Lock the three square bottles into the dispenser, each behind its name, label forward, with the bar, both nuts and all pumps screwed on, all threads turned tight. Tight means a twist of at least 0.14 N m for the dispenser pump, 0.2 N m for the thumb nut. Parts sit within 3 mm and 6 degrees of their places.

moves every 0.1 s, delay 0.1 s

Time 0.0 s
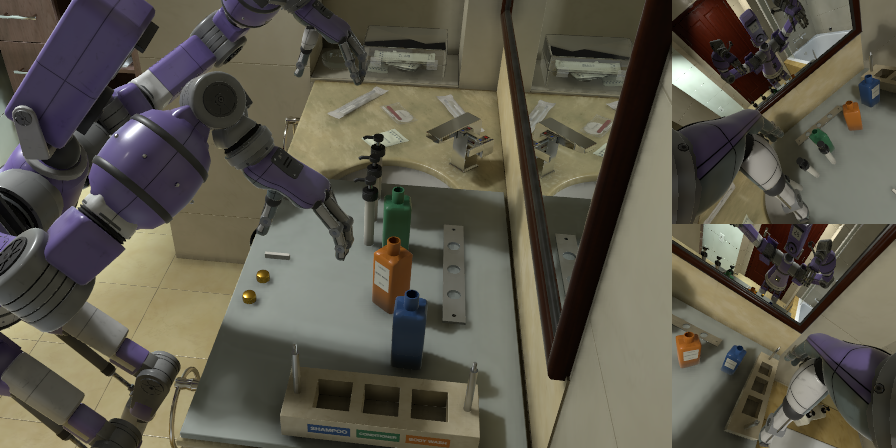C537 R489644434500600500597500474096t515488623i521606624m504606625r487607622e414632397 L496640553500600500403500525096t515512623i521394624m504394625r487393622e436642601

hold
R500497500 L500498500
R499491500e506503502 L499492500e506500496
R499484501e510502504 L499484500e510496494
R500478500e510496506 L500478500e510490493
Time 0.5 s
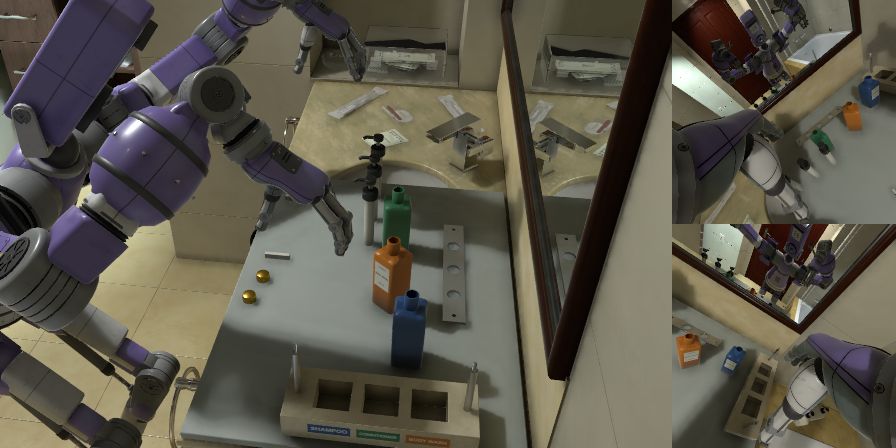C537 R488640434500600500597500475096t515488623i521606624m504606625r487607622e417632398 L495636553500600500403500525096t515512623i521394624m504394625r487393622e438641600

R500473500e508490508 L500473500500500499500e510485491
R499472500e507487509 L499471500e510484490
R500473500499500499500e505485508 L499473500e507482491
R500479500e503487506 L500479500e505484494
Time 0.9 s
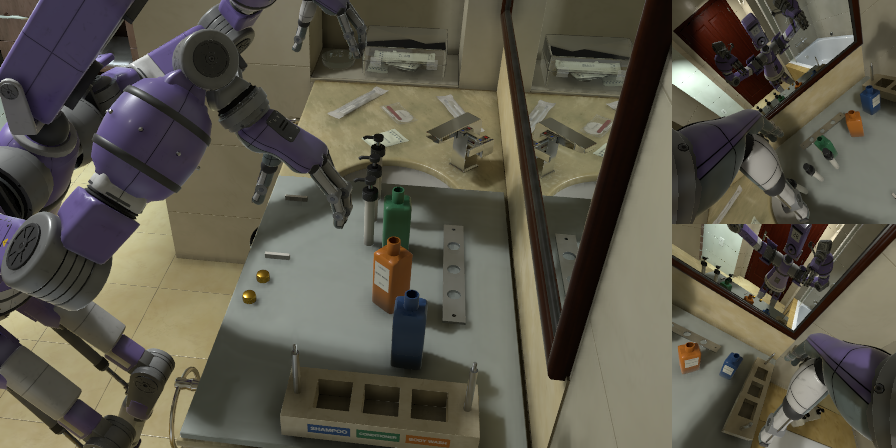C537 R488628434501600500597499474096t515488623i521606624m504606625r487607622e419627402 L495624553501600500403501525096t515512623i521394624m504394625r487393622e442634596

R500483501500500500500e503488505 L500483500e503486495
R500484500e502488504 L500484500e503487496
R500481500e503487505 L500481500e503485495
R500479500e503486506 L500479500e504483494
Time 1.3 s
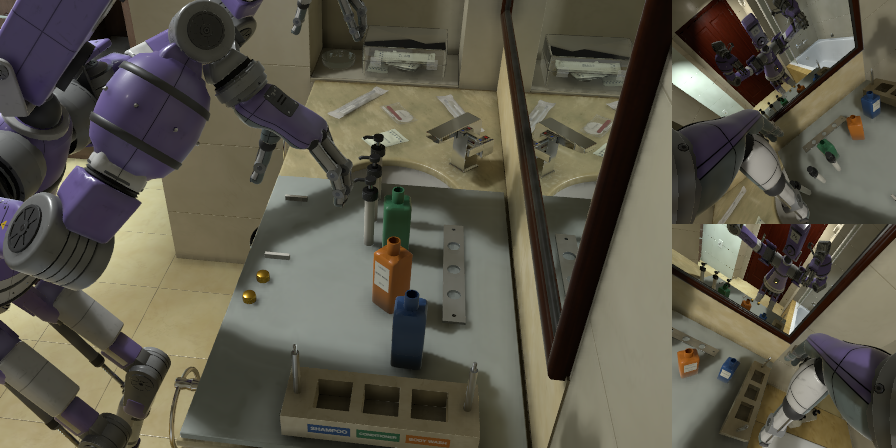C537 R488620434501600500597499474096t515488623i521606624m504606625r487607622e421621404 L495617553501600500403501525096t515512623i521394624m504394625r487393622e443628594

R501479500e504486507 L501479500e504483493
R501482500e503488507 L501482499e504484495
R501489500e503493506 L501488500500500501500e501488498
R501497499500500501500e504500504 L502496500
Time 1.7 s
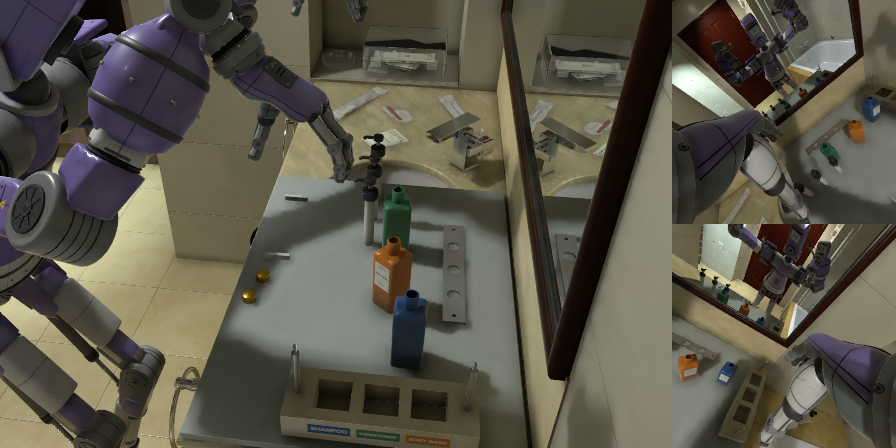C537 R488613434501600500597499474096t515488623i521606624m504606625r487607622e422616406 L495609553500600500403500525096t515512623i521394624m504394625r487393622e444621592

R501502500e503504504
hold
L499499500
hold
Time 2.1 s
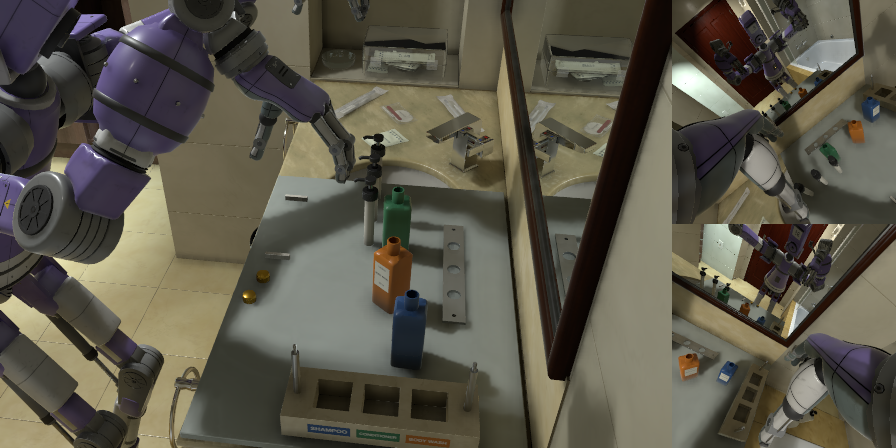C537 R489613434500600500597500475096t515488623i521606624m504606625r487607622e423618407 L496609553500600500403500525096t515512623i521394624m504394625r487393622e444621592

hold
B507497503
B519493508
B534487514
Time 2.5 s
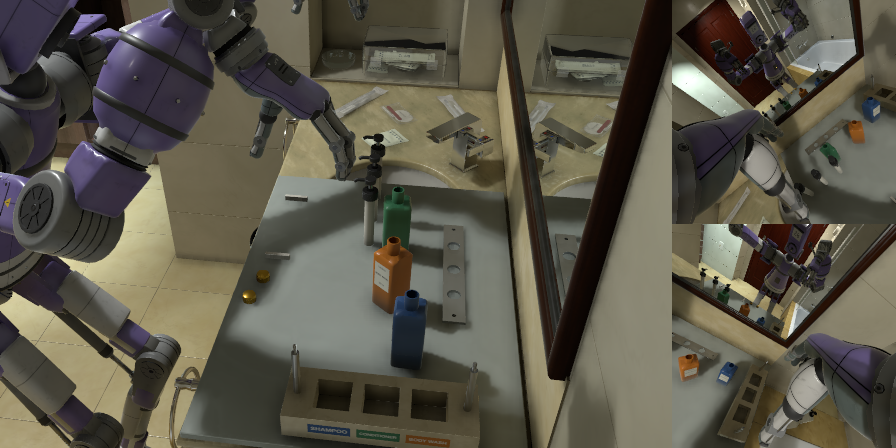C537 R491612434500600500597499476096t515488623i521606624m504606625r487607622e427617406 L497609553500600500403501524096t515512623i521394624m504394625r487393622e446621591

B545483518
B553480521
R501500499 B556479523
B553480522
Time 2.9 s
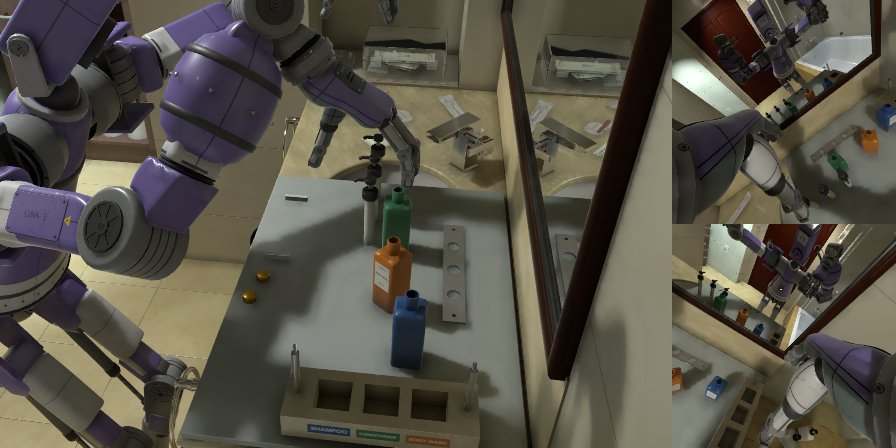C537 R514613429500600500598500481096t515488623i521606624m504606625r487607622e451617398 L513609548500600500402500519096t515512623i521394624m504394625r487393622e459621583

B546483519
B535487514
B520493508
hold
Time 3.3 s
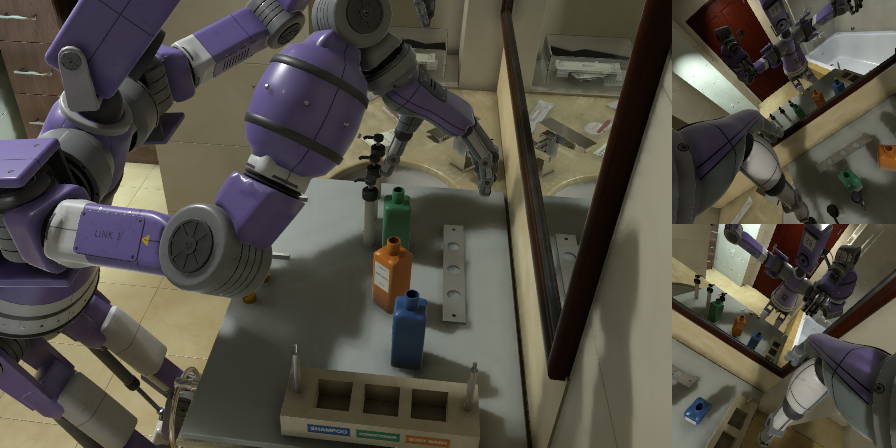C537 R532614426499600500599501486096t515488623i521606624m504606625r487607622e469617392 L526610545500600500401500514096t515512623i521394624m504394625r487393622e469621578

hold
hold
hold
hold
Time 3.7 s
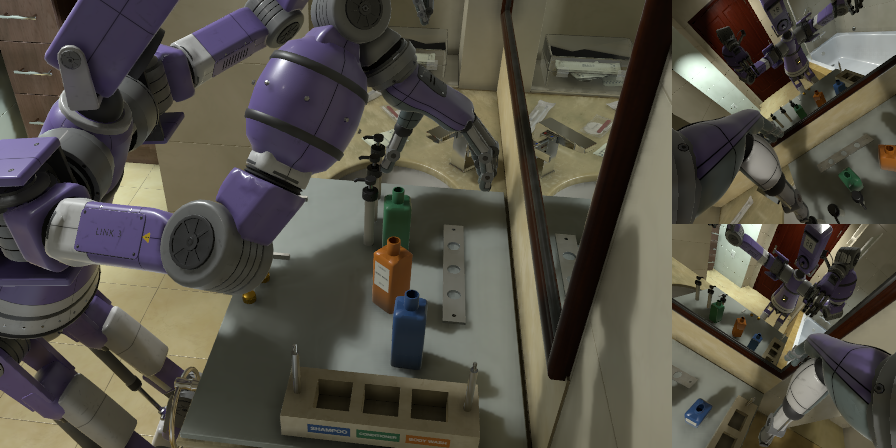C537 R530613427500600500599500486096t515488623i521606624m504606625r487607622e468617393 L524609546500600500401500514096t515512623i521394624m504394625r487393622e469621579

hold
hold
hold
hold
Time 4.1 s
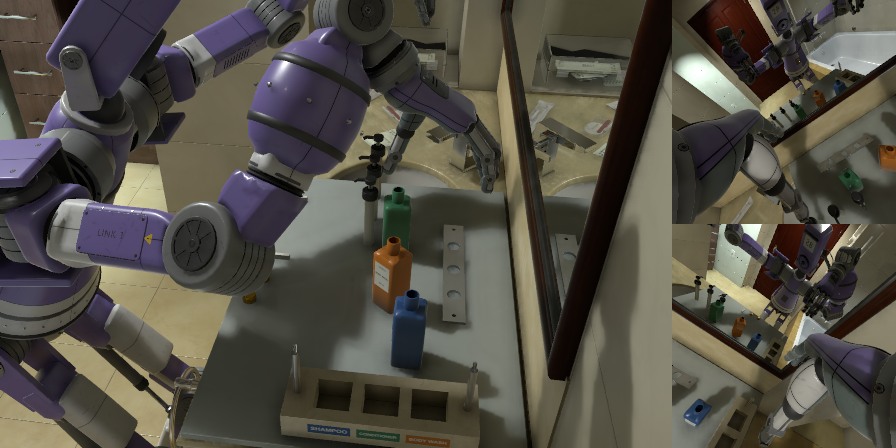C537 R531613426500600500599500486096t515488623i521606624m504606625r487607622e469617393 L524609546500600500401500514096t515512623i521394624m504394625r487393622e469621578

hold
hold
Ri501500500r500495501
Rm501500500r500472499
Ri502500500m502500500r501440477
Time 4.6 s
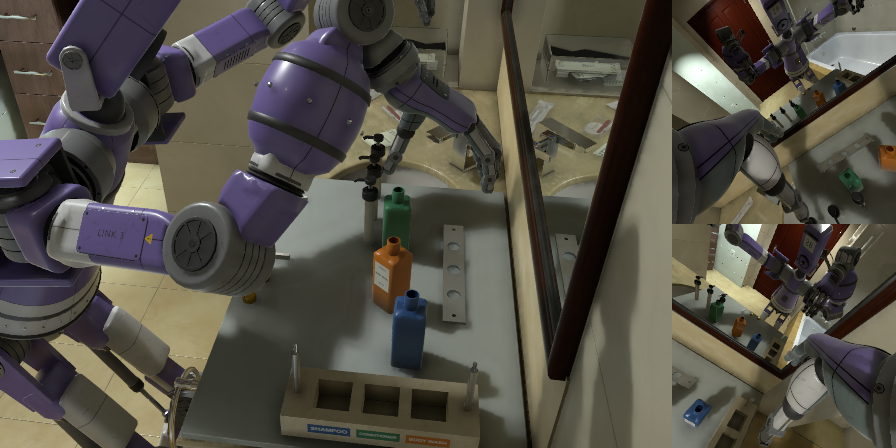C537 R531613426500600500599500486096t515488623i522605624m504606625r487604622e469617393 L524609546500600500401500514096t515512623i521394624m504394625r487393622e469621578

Rr502441452
Rr505466451
Rr502492467
Rr500499487
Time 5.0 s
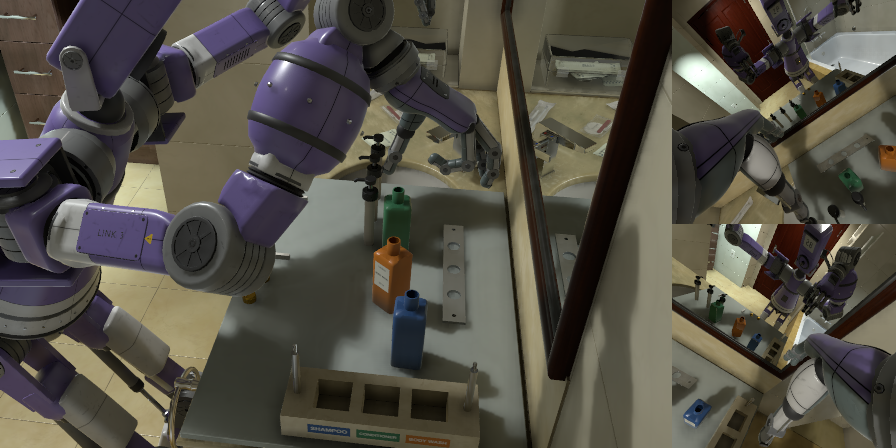C537 R531613426500600500599500486096t515488623i523606624m506606625r490540575e469617393 L524609546500600500401500514096t515512623i521394624m504394625r487393622e469621578

Rr500500494
R500503501t500504501i501493501m500496500r500500498
R500512505t500510501i501487501m500490500e499504496
R500523509t500511501i500486501m500488500e495506489
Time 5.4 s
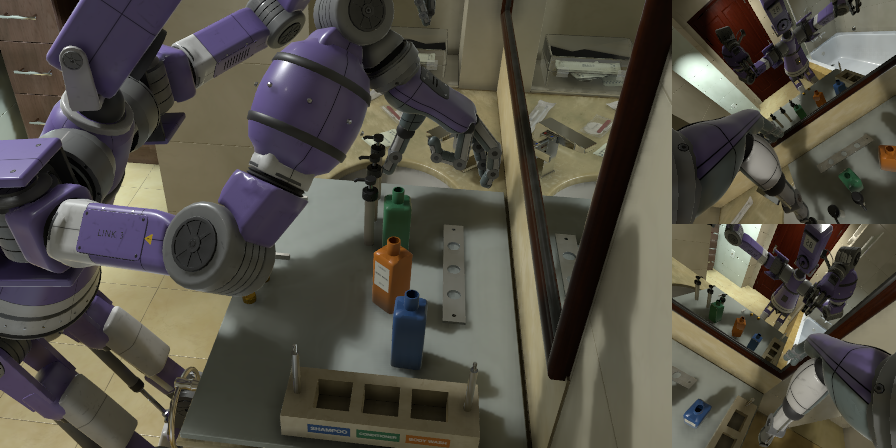C537 R531614427500600500599500486096t515490624i524601625m506604625r490540566e468618392 L524609546500600500401500514096t515512623i521394624m504394625r487393622e469621578

R500534513t500513500i500488500m500488500e492507484
R499542515t500512500i500489500m500488500e493510485
R499546517t500511500i500496500m500488500e498518492
R499546518i500496500m500495500e501524497
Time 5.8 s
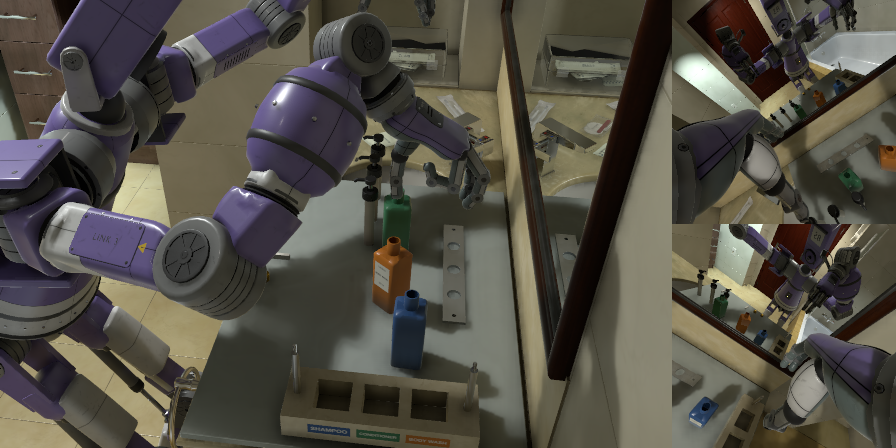C537 R531629433500600500599500486066t515506624i524585626m506588625r490540566e466623387 L524609545500600500401500514096t515512623i521394624m504394625r487393622e469621578

R500547519t500501500i500500499e502526500
R500547518500501500500t500505500i500496500m500499500r500500499e502526501
R499546519t500501500i500499500r500499500
R499547519t500504500i500498500r500500499
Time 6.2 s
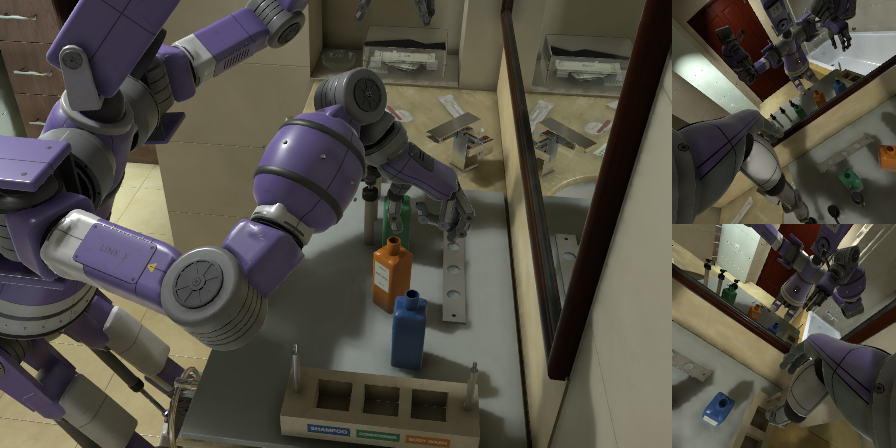C537 R530649440500600500599500485057t515511624i524583625m506584625r490540566e467634387 L524609546500600500401500514096t515512623i521394624m504394625r487393622e469621578

R500546518t500499500i500501500m501499500r500500501
R500546517i500501500
R499544517
R499539515m500499500e500518506
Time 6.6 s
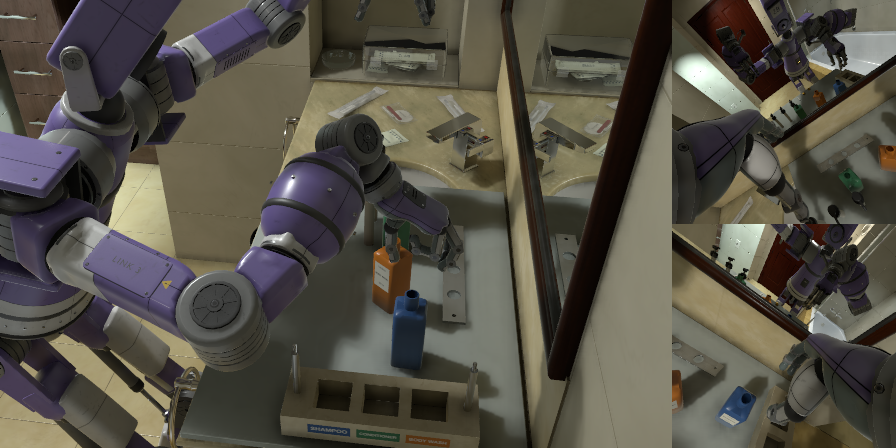C537 R530669448500600500599500485056t515512624i524583625m507583625r490540566e468645391 L524609546500600500401500514096t515512623i521394624m504394625r487393622e469621578

R500527511
R500516506i500499500r500500499
R500508503
R500503501
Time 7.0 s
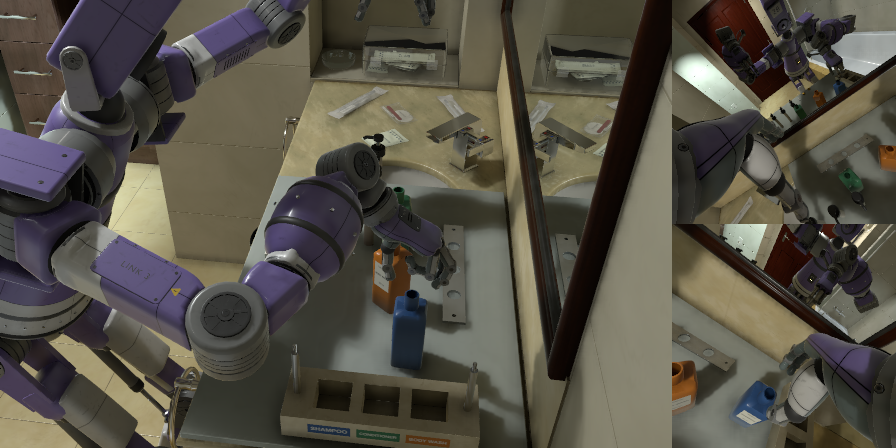C537 R530680452500600500599500485056t515511624i524582625m507582625r490540566e468648392 L524609546500600500401500514096t515512623i521394624m504394625r487393622e469621578

hold
hold
R500511500500501500500t500502500i500498500m500498500
R500522500t500505500i500495500m500495500
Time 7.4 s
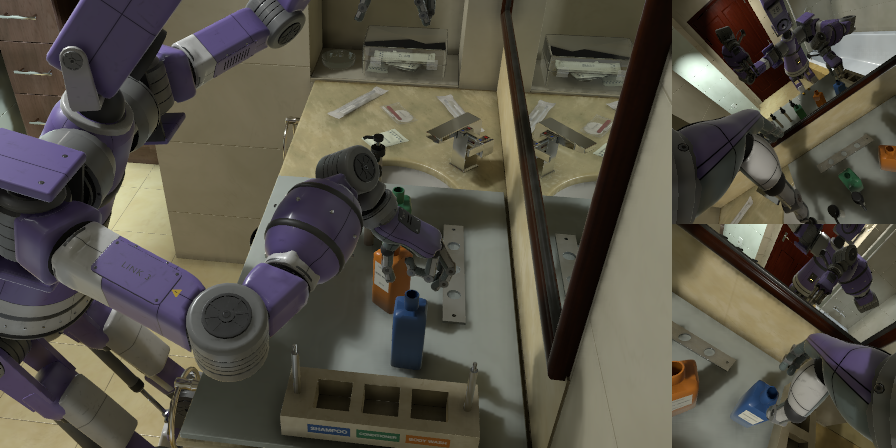C537 R530680452500600500599500485056t515511624i524582625m507582625r490540566e468650392 L524609546500600500401500514096t515512623i521394624m504394625r487393622e469621578

R500526500i500495500m500495500
R500522499501500500500t500505500i500495500m500495500
R500512499t500504500i500495500m500495500
R500505500t500504500i500495500m500495500
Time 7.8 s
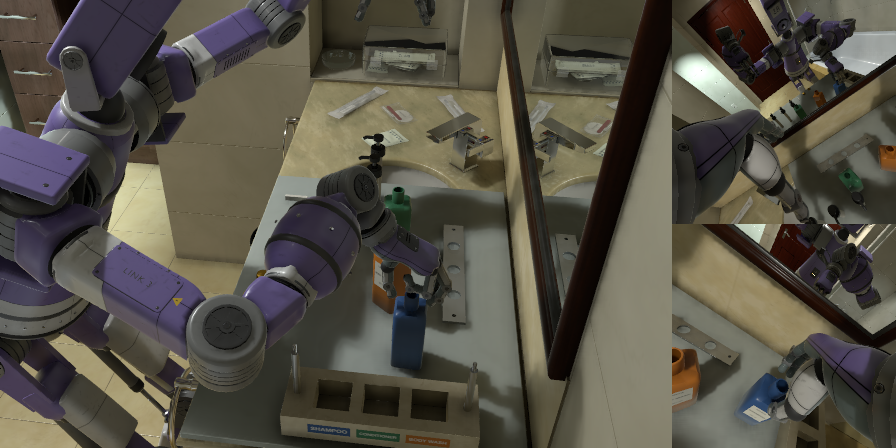C537 R530690452500600500599500484045t515517624i524576625m507576625r490540566e466654392 L524609546500600500401500514096t515512623i521394624m504394625r487393622e469621578

Rt500504500i500495500m500495500
Rt500504500i500495500m500495500
Rt500504500i500495500m500495500
Rt500504500i500495500m500495500
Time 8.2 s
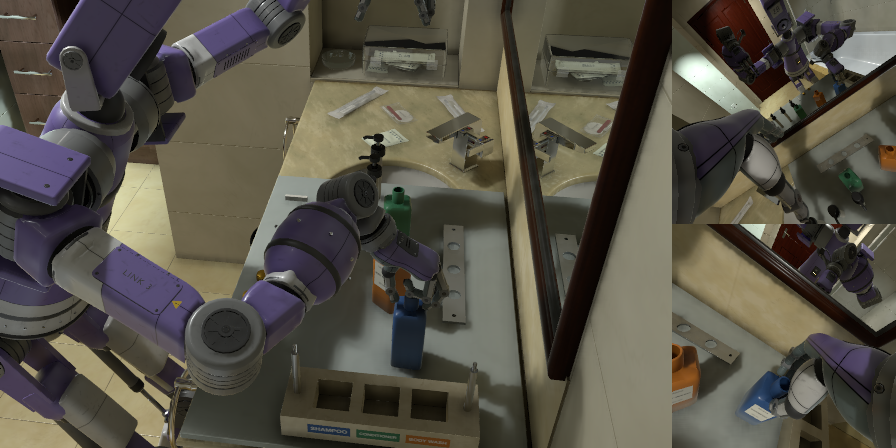C537 R530691452500600501599500484034t515521624i524570625m506570625r490540566e466655392 L524609546500600500401500514096t515512623i521394624m504394625r487393622e469621578

Rt499504500i500495500m500495500
Rt499504500i500495500m500495500
Rt500505500i500495500m500495500
Rt500505500i500495500m500495500
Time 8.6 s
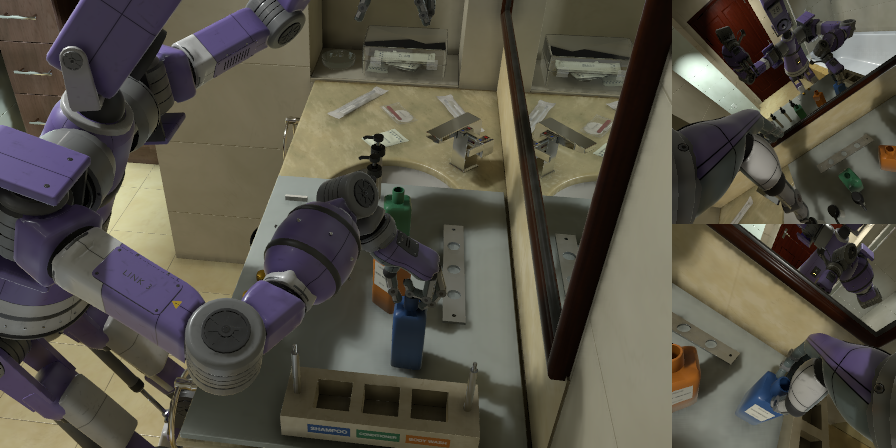C537 R530691452500600501599500484023t515526624i524564625m506564626r490540566e466655392 L524609546500600500401500514096t515512623i521394624m504394625r487393622e469621578

Rt500505500i500495500m500494500
Rt500502499i500499499m500499499
Rt501508498i499497499m500497498r500500499
Rt502515496i499494498m499495497r500500497
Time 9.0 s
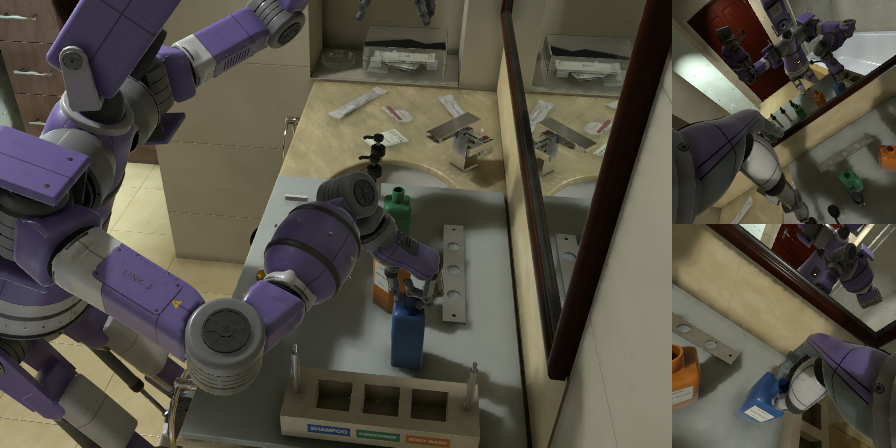C537 R530691452500600501599500484019t515527624i524561625m507561625r490540566e466654392 L524609546500600500401500514096t515512623i521394624m504394625r487393622e469621578

Rt502518495i498492498m499492497
Ri498491497r500500497
Rt501517495i498490497m500491497r500500497
hold
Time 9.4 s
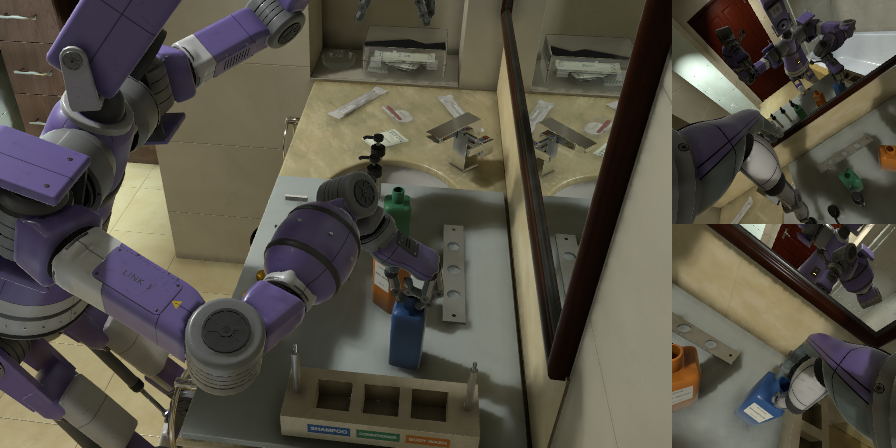C537 R530691452500600501599500484016t515530624i523561626m506560625r490540562e466655392 L524609546500600500401500514096t515512623i521394624m504394625r487393622e469621578

Rr500500497
Rr500501497
hold
R500498500
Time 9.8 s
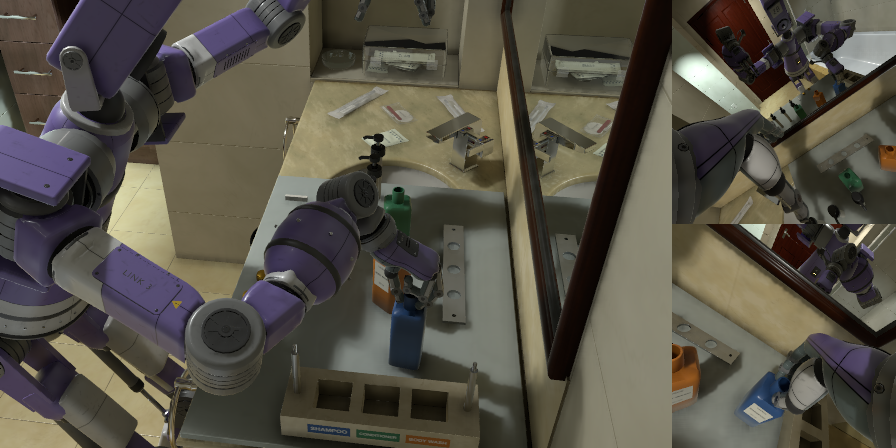C537 R530691452500600501599500484016t515529624i524561626m506560625r490541558e466655392 L524609546500600500401500514096t515512623i521394624m504394625r487393622e469621578

R500489500r500501498
R499478500e504487500
R496467497e503481496
R493461493500499500500r500501499e501479493
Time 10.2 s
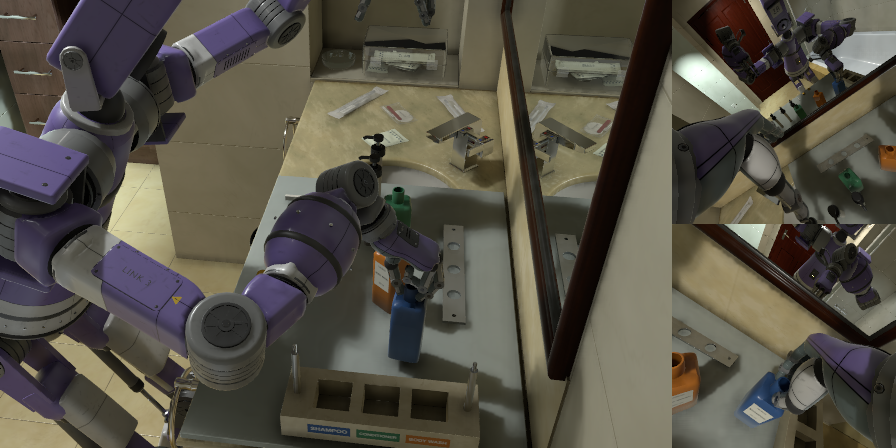C537 R529682452500600501599500484016t515529624i524561626m506560626r490542556e467650391 L524609546500600500401500514096t515512623i521394624m504394625r487393622e469621578

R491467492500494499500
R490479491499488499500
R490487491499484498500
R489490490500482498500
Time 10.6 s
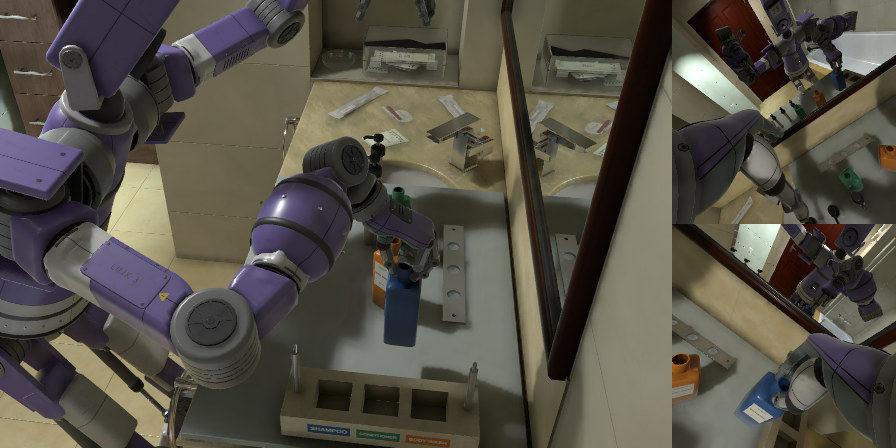C537 R525672448502600500600498499016t515529624i524561626m506560626r490543556e464645385 L524609546500600500401500514096t515512623i521394624m504394625r487393622e469621579

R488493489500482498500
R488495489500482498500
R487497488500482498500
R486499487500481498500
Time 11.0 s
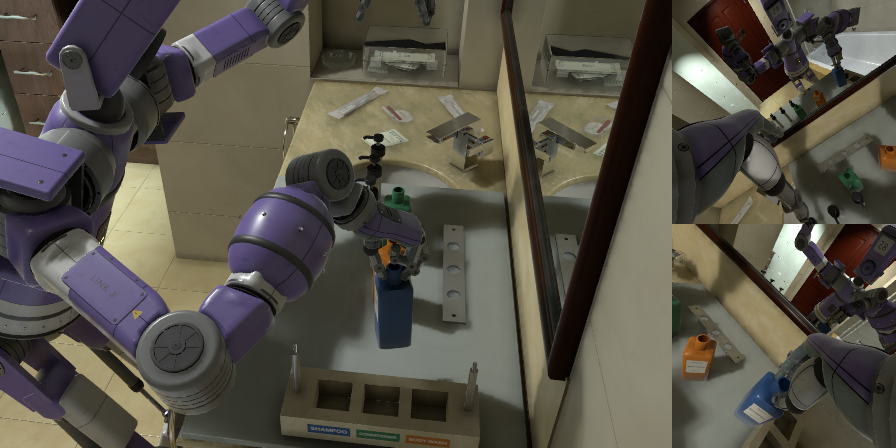C537 R520669444506600501596494526015t515530624i524561626m506559625r490543556e456646375 L524609546500600500401500514096t515512623i521394624m504394625r487393622e469621579

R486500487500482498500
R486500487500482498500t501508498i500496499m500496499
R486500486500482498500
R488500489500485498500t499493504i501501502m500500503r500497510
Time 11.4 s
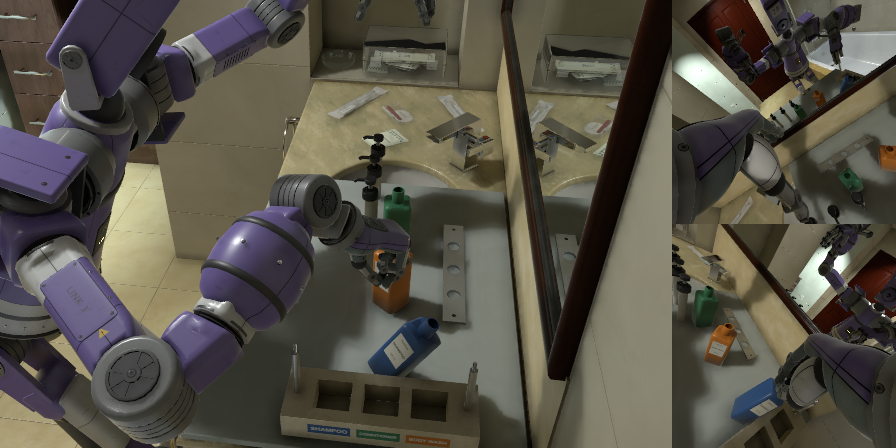C537 R514669438509600502586491551000t516544621i523553624m506552623r490543556e447646367 L524609546500600500401500514096t515512623i521394624m504394625r487393622e469621579

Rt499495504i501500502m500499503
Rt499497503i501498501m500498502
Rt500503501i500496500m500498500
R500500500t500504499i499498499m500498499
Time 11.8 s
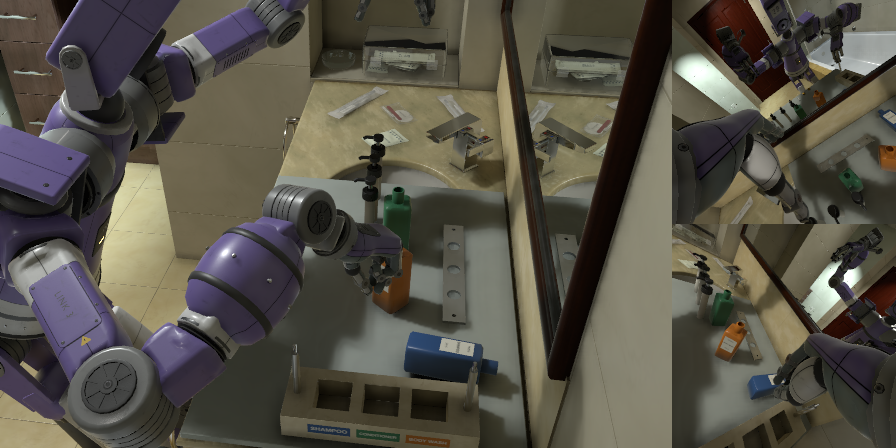C537 R513669437510599503582490556000t515539625i524552625m506551626r490540565e445646365 L524609546500600500401500514096t515512623i521394624m504394625r487393622e469621579

Rt501511496i498495498m500495497r500501499
R500500500t501515494i498493497m499493496r500500497
R507503502500496500500t501507497i500499500m500500499r500500498
R515507504499490501500t500485501i502517502m500514501r500499500
